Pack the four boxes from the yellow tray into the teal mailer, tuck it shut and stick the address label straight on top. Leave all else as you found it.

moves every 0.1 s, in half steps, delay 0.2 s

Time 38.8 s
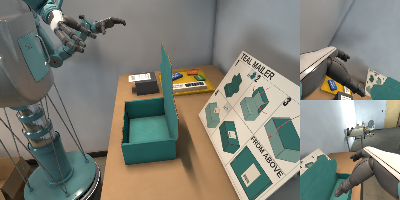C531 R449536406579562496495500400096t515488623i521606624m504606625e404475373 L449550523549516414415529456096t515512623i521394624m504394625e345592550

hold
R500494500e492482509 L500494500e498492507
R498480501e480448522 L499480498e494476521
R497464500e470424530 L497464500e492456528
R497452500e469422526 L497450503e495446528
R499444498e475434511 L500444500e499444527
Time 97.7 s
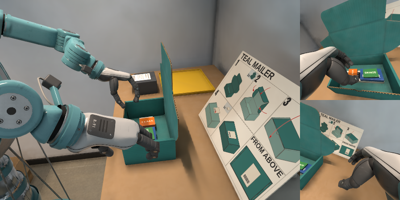C531 R486573326506593537600496494062t515508624i521585626m504587625e405556262 L475588401526591468416505447034t515479624i521429625m504429625e408549466

R581514550500510503500t500501500i500497500m500496500 L518480600500510503500t500496500i500502500e462466566
R574512545501510502500t500507499i500494499m500497499 L520478601501510502500t500492499i500505500m500503500
R563512538501510502500t500499500i500497500m500498500 L520480601503510503500t500500501i500499500m500501500
R546510527t500503500i500496500m500495500 L526480599500512503500t500502500
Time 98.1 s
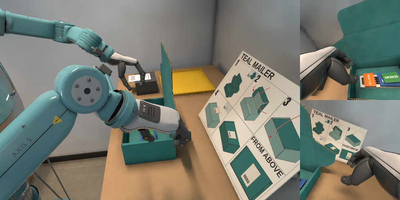C531 R501576336506593537599499488040t515520624i521574626m504575625e420559279 L479584420522591466412504452031t515477624i521431625m504429625e400542482

R528506515500504500500t500502500 L535482594500512503500m500499500
R514504507t501512498i500493498m500497499 L549484587500512503500
Rt500501500i500499500m500499500 L565484574500510503500t500501500
Rt500505499i500496499m500498499 L575490555501510502500e541478474
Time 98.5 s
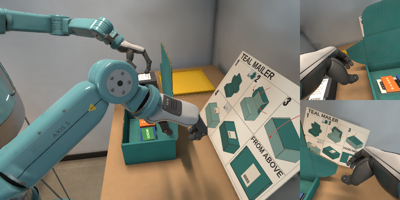C531 R512578342506593537599500483033t515522624i521570625m504571625e427558290 L486580444517592465408502461031t515476624i521430625m504430625e393536491

Rt499496501i500503501m500500501 L575496536501510502500
L556498520501506502500
L536500509503504500500
hold
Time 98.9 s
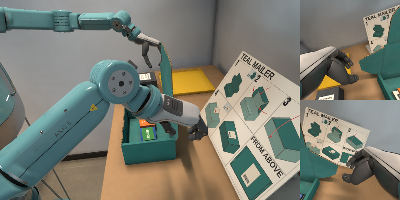C531 R512578342506593537599500483028t515526624i521568625m504570625e427558290 L501578454512592464405500468032t515477624i521430625m504430625e401532486

Rt500499500 L506502500
L500502500
hold
L499502498
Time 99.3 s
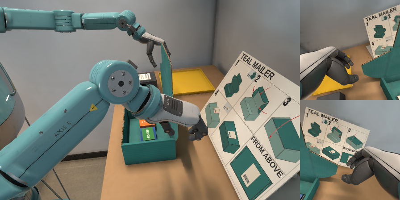C531 R512578342506593537599500483031t515524624i521570625m504570626e427558290 L504578455512593464405500469032t515477624i521430625m504430625e404532482

R499508508 L501508492
R498516520500502500500 L503516482
R497518534 L504518468
R496516542 L505516459
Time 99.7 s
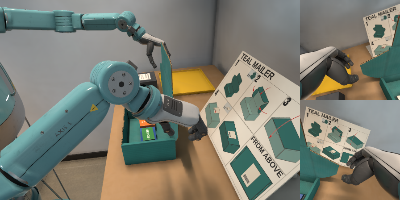C531 R512579344506593537599500483031t515523624i521570625m504570626e427558290 L504579454512593465405500469032t515477624i521430625m504430625e404532482

R497508539 L502510459
R497502531 L501504467
R499500517 L501500483
R500500506
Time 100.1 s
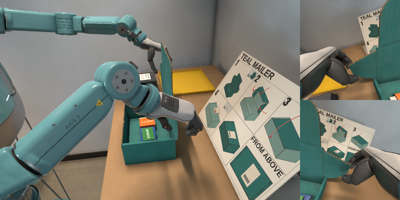C531 R512582351507593537598500482031t515523624i521570625m504570626e428560296 L505582447512593465405500469032t515477624i521430625m504430625e406534479

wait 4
L501500502
hold
hold
hold
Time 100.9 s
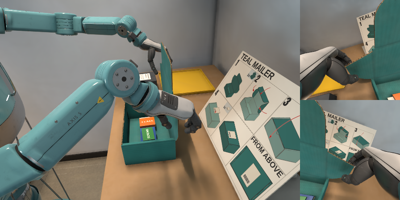C531 R511582353507593537598500482031t515523624i521570625m504570626e428560297 L505582445512593465405500469032t515477624i521430625m504430625e407534478

Rt500505500i500495500m500494500 Lt500495500i500504500m500505500
hold
Ri500495500m500494500 Lt500495500i500504500
Rt500504500i500495500m500494500 Lt500496500i500504500m500505500
Rt500504500i500495500m500494500 Lt500496500i500504500
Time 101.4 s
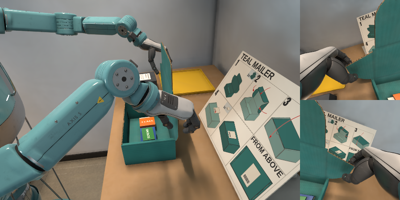C531 R511582353507593537598500482023t515527624i521566625m504565626e428560297 L506582445512593465405500469024t515473624i521433625m504434625e407534478

Rt500504500i500495500m500494500 Lt500496500i500504500m500505500
Rt500504500i500494500m500494500 Lt500496500i500504500m500505500
Rt500504500i500494500m500494500 Lt500496500i500504500m500505500
Rt500504500i500494500m500494499 Lt500496500i500505500m500505500
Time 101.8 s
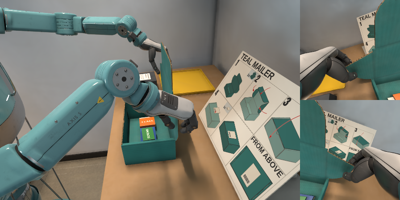C531 R511582353507593537598500482012t515532624i521560626m504559626e428560297 L506582445512593465405500469015t515468624i521438625m504439625e407534478

Rt500504500i500494500m500494499 Lt500496500i500505500m500505500
Rt500504500i500495499m500498499 Lt500496500i500505500m500505500
Rt500503499i500497499 Lt500498500i500505500m500505500
Rt501508497i500495497m500497498 Lt500501500i500505500m500500499
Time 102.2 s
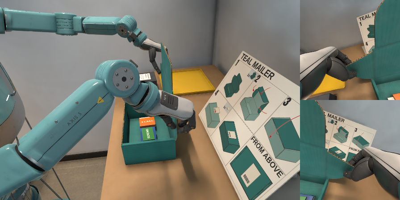C531 R511582353507593537598500482003t515535625i521553626m504553626e428560297 L506582445512593465405500469005t516464624i521443625m504445625e407534478

Rt501513495i499493497m500494497 Lt500497499i500501499m500502499
Rt501514495i499493497 L500500500t501490497i500504498m500503498
Ri499493497m501493497 Lt501484495i499506497m500505498
R497500500502504499500 L497500500499498498500t501484494i499507497m500506497
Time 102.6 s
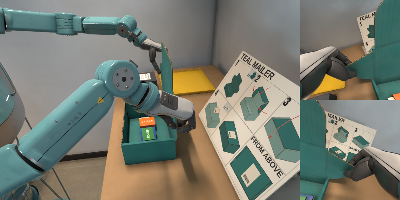C531 R511582353507593537598500482000t515537624i521550624m504553625e428560297 L506582445512593465405500469002t515464625i521448625m504446625e407534478

R490500501504508499500 L492500499496494498500m500507497
R480500501507514499500t502514495 L480500498493486498500
R470500502509522498500 L469500495490476498500t502486495i500507497
R464500507510528497500 L464500488489470496500m501507497e472508526
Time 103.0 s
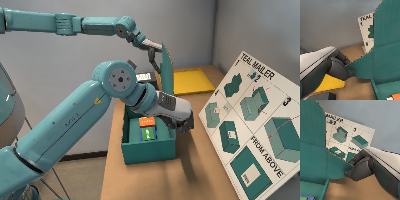C531 R510582353509592539598500478000t515537624i521550624m505553625e428561297 L504582445514592463406500466000t515461624i520449624m504446625e406534479

R461502512512530495500 L462502483488468495500e474512522
R461502519513532494500 L464502476488470492500
R462502527513532494500 L467502467488470492500
R468502530513532494500 L473502465488470492500
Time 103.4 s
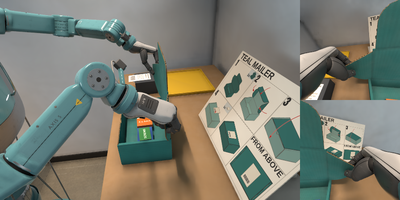C531 R503582354520588542591499458000t514538623i521550624m505553625e422567297 L497582443525588461416500446000t514461623i521449624m504446625e400537484

R475502529510532494500t504512496i499490496 L479502466489468493500
R481504527507532496500 L486504468492468494500i499510496m500504499
R483504527507532496500 L490504469495468494500
R485506526506532495500i500489495m499497499e495510546 L490504469495468494500e520518468
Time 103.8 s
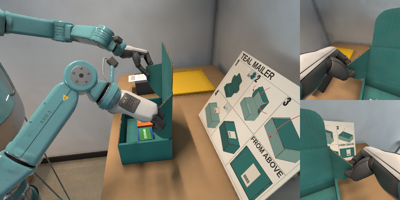C531 R497581359535583543578499437000t515538623i520552625m505551624e417573303 L492581438540584462431500428000t515461624i521447625m504449624e398542484

R486506527505532493500e496506548 L491506471495466494500
R489504527505534493500e497504552 L494504468495466494500
R490504529505534493500 L497504469495468494500
R492504531503530495500 L497504469498470494500
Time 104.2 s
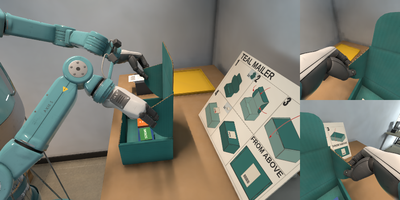C531 R495582363548580536560500420000t516538624i521552625m504550624e416576313 L490582433553580471451500413000t516461624i520447625m504449625e401546478

R495502531502524496500t500513495m501499499 L499504467498474494500i500512495m501501499
R492506528502514490500 L496508470499484490500
R481516521500502482500 L485518476503498482500
R471528512497492474500i499489496 L473528483508508475500t499487495i500510496
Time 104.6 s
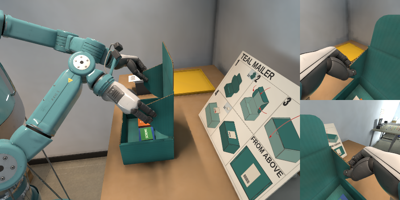C531 R494582368558577527543500410000t517538624i521553625m504549624e415576324 L490582427562576481471500404000t517461624i520446625m504450624e406550468

R468534506496486470500 L470534489511514473500
R470540502494486468500t497512496m500498500 L471540493512514471500t497487496m500502499e467524520
R473544499491486468500 L473544496511514470500
R476546497490486469500 L477546498512514471500
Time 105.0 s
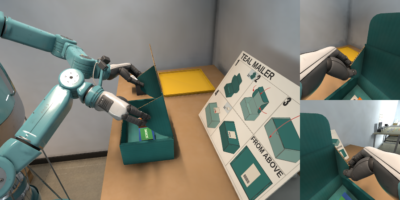C531 R489585370569566528545491411000t518538624i521554626m505549623e408580320 L485585425573566482468509406000t518461624i521445625m505450624e401556469

R479546494490488469500e477510457 L479548502514512473500e459540504
R485542492491490474500e486504465 L483542504513510476500e459540498
R492534494493492482500 L490532503510508484500e469530497
R496522498495494491500 L496520501506506492500
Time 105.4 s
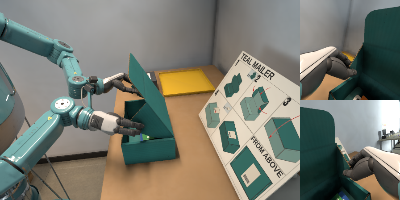C531 R483594368582548531547473416000t518537624i521553626m505547624e401584311 L479594426585548481465527410000t518461625i521445625m505451623e394562472

L499512498505504496500
R501508502497498500500 Lt496487495i499512495
hold
Rt496513495m500500499
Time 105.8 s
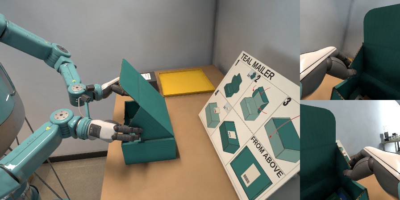C531 R482596367584543532547468418000t518537624i521553626m505547624e400584307 L478596427588543481465533412000t518462625i521445625m505451623e389566471

hold
R501504504t498506498i500495498
R500504503t501500500i500501500m500500501
Rt500499500m500501501
Rt500498500i500502500m500502501 Lt495487495
Rt499498500i500501500m500503500
Rt499496500i500502500m500504500
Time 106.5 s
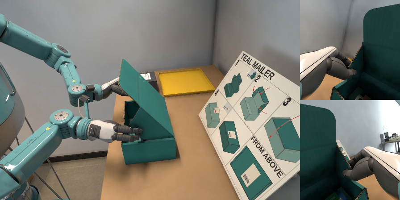C531 R482597367585543531547467418000t519536624i521554626m505547623e399584307 L478596427588543481465533412000t517462625i520445625m505451623e389566471

Rt498492500i500510499m500514501
Rt498489500i500517499m500514501
Rt498492500i499516498m500516501
Rt498497500i499508499
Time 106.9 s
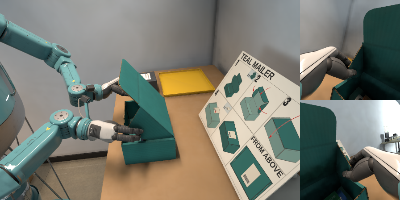C531 R482597367584544532548467419009t518531624i521559626m505553624e399584307 L478596427588543481465533412000t517462625i520445625m505451623e389566471

R495496497i500500501
R485492494i500496501
R470482489500498500500
R456468488497496500500i500498500
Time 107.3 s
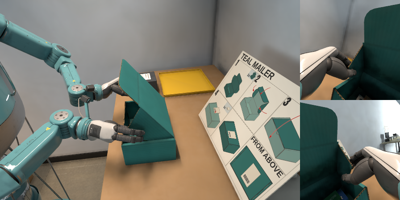C531 R482597367584544532548467419031t516524625i521573624m505568625e399584307 L478596427588543481465533412000t516462625i520445625m505451623e389566471

R452454496492488499500 Lt494488495i500512495
R462442511486478496500e503490463
R473438520483472496500e519484466
R479438525481470495500e524482472
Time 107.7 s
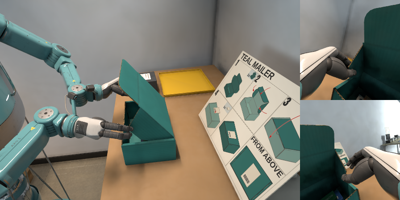C531 R473590365583545534552465422029t515525625i521570625m505569625e396585301 L478596427588543481465533412000t516462625i520446625m505451623e389566471

R482438528481470495500e525482477
R482438528482470497500e529482481
R485438528482470497500e533480483
R486442530481470495500e537476488
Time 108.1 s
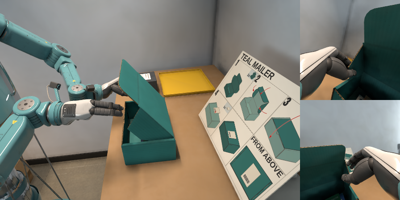C531 R468577371575548545565453440029t515525625i521570625m505569625e400581295 L478596427588543481465533412000t516462624i520446625m505451623e389566471

R490446535481470495500e540472492
R495448538482470497500e546470498
R504452541482470497500
R509456545482468497500
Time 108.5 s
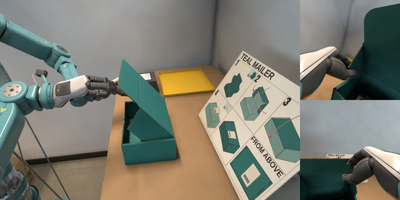C531 R464564378566553553575444463029t515525625i521570625m505569625e408576292 L478596427588543481465533412000t516462624i520446625m505451623e389566471

R516462547482470497500
R520466549482470497500
R519474544485476497500
R516482531490482498500
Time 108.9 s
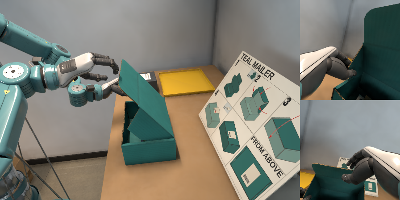C531 R465556387556559558579440486029t515525625i521570625m505569625e419569294 L478596427588543481465533412000t516462624i520446625m505451623e389566471

R510492518494490500500
hold
hold
R502502499
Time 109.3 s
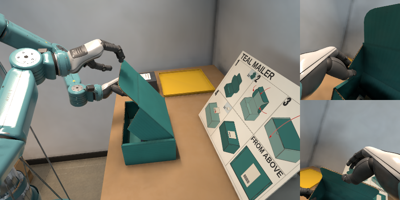C531 R469551395547564560578438505029t515525625i521570625m505569625e425563296 L478596427588543481465533412000t516462624i520446625m505451623e389566471

R503510497500500497500
R506520498500500494500e494504490
R513532497500500494500
R520538499500500494500
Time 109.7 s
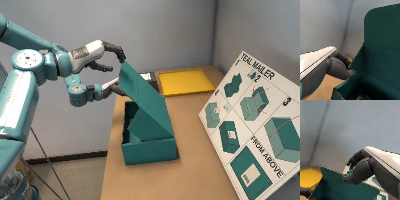C531 R469553395548564560577437505029t515525625i521570625m505569625e425564296 L478596427588543481465533412000t516462624i520446625m505451623e389566471

R518532500
R516522500
R510512499
hold
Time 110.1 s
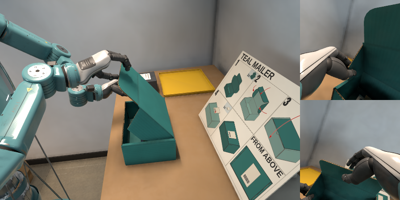C531 R473559395550562561575434505029t515525625i521570625m505569625e423566294 L478596427588543481465533412000t516462624i520446625m505451623e389566471

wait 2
Rt500505500i500495500m499496501
hold
Rt500505500i500495500m500496500
Rt500505500i500495500m500494500
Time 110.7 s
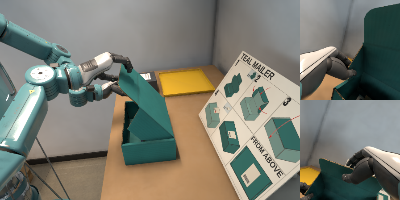C531 R473560395550562561575434505028t515525625i521569625m504569625e422566294 L478596427588543481465533412000t516462624i520446625m505451623e389566471

Rt500504500i500495500m500494500
Rt500505500i500495500m500495500
Rt500505500i500495500m500494500
Rt500505500i500495500m500494500
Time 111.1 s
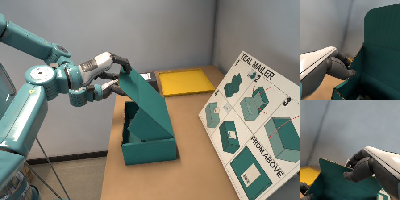C531 R473560395550562561575434505015t515532625i521562626m504562626e422566294 L478596427588543481465533412000t516462624i520446625m505451623e389566471

Rt500505500i500494500m500494500
Rt500505500i500494500m500494500
Rt500505500i500494500
Rt500505498i500496498m500498498
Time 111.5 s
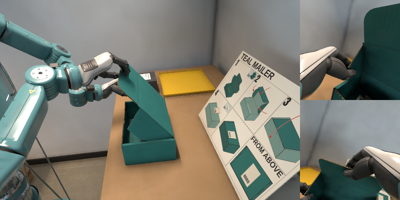C531 R473560395550562561575434505003t515537625i521556626m504555626e422566294 L478597427588543481465533412000t516462624i520446625m505451623e389566471

Rt501517493i499489495m501495496
Rt503527487i498483491m501491495
R500502500500500497500t504530485i498481490m501490495
R497504500502500493500i496481490m500490495
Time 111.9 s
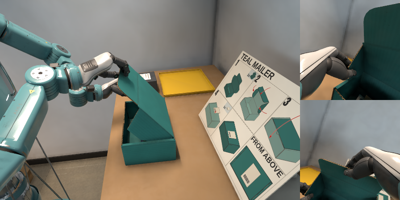C531 R473560395550562561575435505000t515539625i521553626m504553625e422566294 L478597427588543481465533412000t516462624i520446625m505451623e389566471

R490508501501500486500t502530485i493482491
R486514499501500476500
R483520499501500470500e468524493
R483524499503500469500e466524494
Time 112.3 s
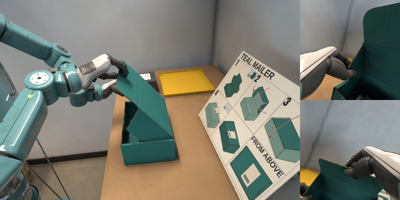C531 R472561395555558561570429504000t516541624i522553625m503552625e420568294 L478597427588543481465533412000t516462625i520446625m505451623e389566471

R485528497503500466500i498479490m502490495e465526496
R485532497503500466500
R486540499501500467500
R489548499500500469500
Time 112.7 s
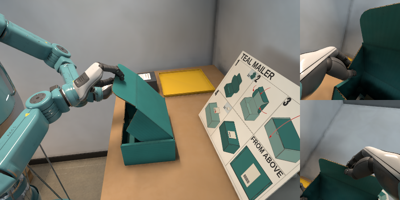C531 R469564395565544562553416503000t516542624i521554626m503553625e413573292 L478597427588543481464533412000t516463625i520446625m505451623e389566471

R492554499500500469500t503527487i498478489m500489494
R500558500501500470500
R504552499502500475500
R506538500500500482500
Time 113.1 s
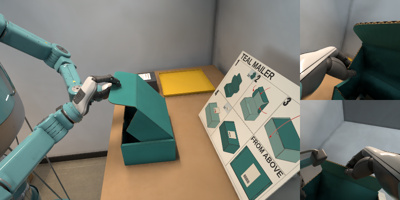C531 R466572395575523562528404502000t516541624i521553625m504554625e408577293 L478597427588543481465533412000t515463625i520446625m505452623e389566471

R507524502499500490500t504529486i498482491m501487494
hold
hold
hold
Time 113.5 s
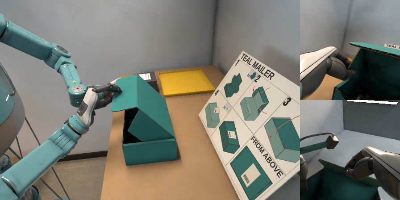C531 R466577394577512563515401501000t514540624i520551625m504555626e408578296 L479597427588543481465533412000t515463625i520446625m505452623e389566471

R506506500
R506504500498500504500t503516494i500491496m500493497
R506502500498500507500t501500500i501500500m500499500
R503498500499500508500t500499500i500501500m500501500
R503496500499500508500t500499500i500501500m500502500
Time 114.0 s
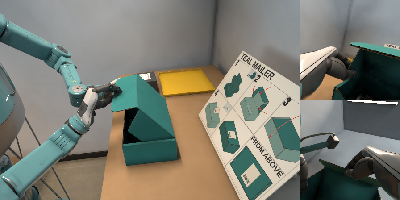C531 R466577395577513563516401501000t514540624i519551625m504555626e408578296 L479597427588543481465533412000t515463625i520446625m505452623e389566471

R500494500499500508500t500499500i499502500m500502500
R499492498499500508500t500498500i500502500m500503500
R487490497499500511500t501492500i500509500m500508500
R466490497499500514500t501487500i501517499m500513499
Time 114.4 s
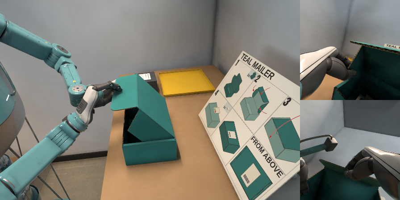C531 R466576395576517563521402501003t513538624i519555625m504558626e408578295 L479597427588543481465533412000t515463625i520446625m505452623e389566471

R456484498499502517500t501483500i502521498m500520498
R463476500497504524500t501481500i503525497m500523497
R483466504496506529500t501483500i502517499m500522496
R508460509496506532500i500507501m500510499e506502516
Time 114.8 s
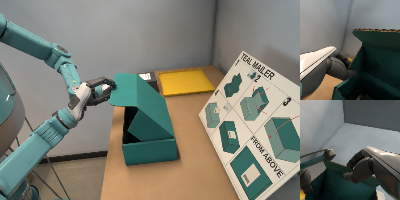C531 R460574394574525562531405502030t514526625i520571625m504572626e403579293 L479597427588543481465533412000t515463625i520447625m505452623e389566471

R523456512494506534500i500499502m500499502e528496527
R526456512493506535500t500498500m500493503e538490536
R524458513492506538500
R526458512492506538500i500499500
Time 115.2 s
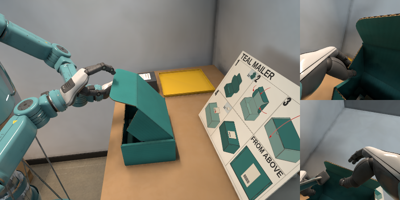C531 R460566396569544558552415503062t515510625i521586625m504590624e404580296 L479597427588543481465533412000t515463625i520447625m505452623e389566471

R527458514493506535500m500499500
R527458514493508535500
R527460514494508536500
R530462514494506536500e552460561
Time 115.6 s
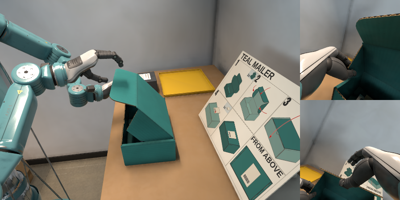C531 R465558398557564552573432504059t515509625i521584625m504584626e414576306 L479597427588543481465533412000t515463625i520447625m505452623e389566471

R542480512495504531500
R557510509495504519500
R552536506496502511500
R531550503498502504500
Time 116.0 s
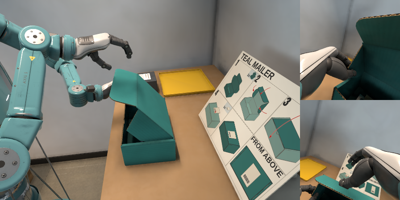C531 R472551401540578547588453503059t515509625i521584625m504584625e424569318 L479597427588543481465533412000t515463625i520447625m505452623e389566471

R506554500497502500500
R489552499494504500500
R489552499494506505500e486512499
R497554503490506513500
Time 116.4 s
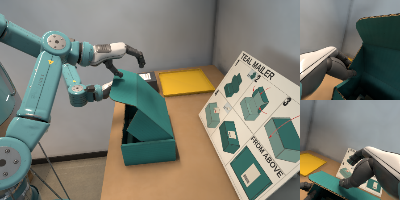C531 R479561402537582544590457503059t515509625i521584625m504584625e423570318 L478597427588543481465533412000t515463625i520447625m505452623e389566471

R510556502488506520500
R518556503489506525500
R527552504491504526500
R531546503491502526500t499498500
